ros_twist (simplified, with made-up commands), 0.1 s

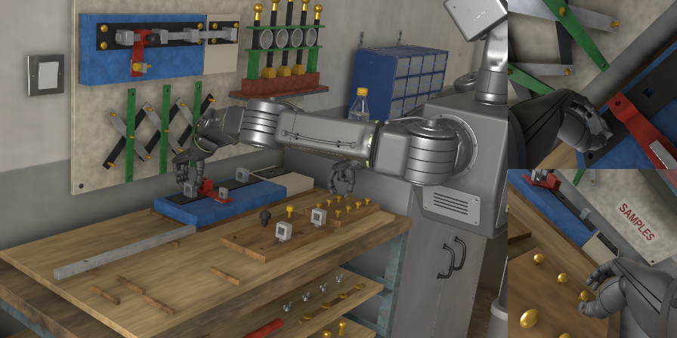R 481 -205 61, 3 0 -100, 100 0 3, 27, tips 13 19 105, 20 59 105, 6 59 105, -8 34 56, -18 33 50. L 718 133 84, -1 -1 -100, -100 3 1, 29, tips 12 -16 105, 21 -57 105, 5 -57 106, -9 -36 47, -18 -36 43. Base. Camera -391 1265 636, 60 -74 -30, -76 -64 9

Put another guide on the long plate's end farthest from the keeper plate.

right_twist: {linear: {x: 0.000, y: 0.000, z: -0.006}, angular: {x: 0.00, y: 0.00, z: 0.00}}
right_gripper: {position: 0.018}
right_thumb: {thumb_x: 0.000, thumb_y: 0.012, thumb_z: 0.000}
right_index: {index_x: 0.000, index_y: -0.013, index_z: 0.000}
right_middle: {middle_x: 0.000, middle_y: -0.013, middle_z: 0.000}
right_ring: {ring_x: 0.000, ring_y: 0.000, ring_z: 0.000}
right_little: {little_x: 0.000, little_y: 0.000, little_z: 0.000}
left_twist: {linear: {x: 0.000, y: 0.000, z: 0.000}, angular: {x: 0.00, y: 0.00, z: 0.00}}
left_gripper: {position: 0.033}
left_thumb: {thumb_x: 0.000, thumb_y: 0.010, thumb_z: 0.000}
left_index: {index_x: 0.000, index_y: -0.010, index_z: 0.000}
left_middle: {middle_x: 0.000, middle_y: -0.010, middle_z: 0.000}
left_ring: {ring_x: 0.000, ring_y: 0.000, ring_z: 0.000}
left_little: {little_x: 0.000, little_y: 0.000, little_z: 0.000}
cmd_vel: {linear: {x: 0.000, y: 0.000}, angular: {z: 0.00}}
